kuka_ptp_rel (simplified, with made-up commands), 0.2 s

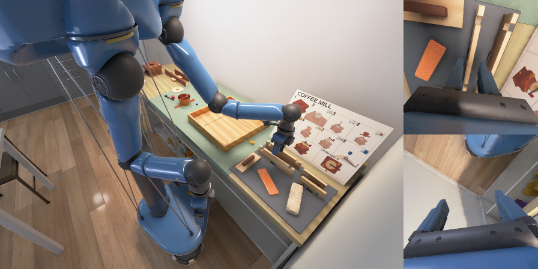R joints 19 -23 136 0 -114 -19, 269 -282 101, 0 0 -100, 0 100 0, 94. L joints -18 31 71 0 -103 -27, 589 48 97, 0 0 -100, 71 71 0, 31. Torso joints 736. Base. Camera 344 -592 753, -14 73 -67, 99 15 -4

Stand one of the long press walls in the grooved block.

L: PTP_REL {A1 -0.23, A2 -0.30, A3 -4.48, A4 -0.41, A5 5.02, A6 0.15}
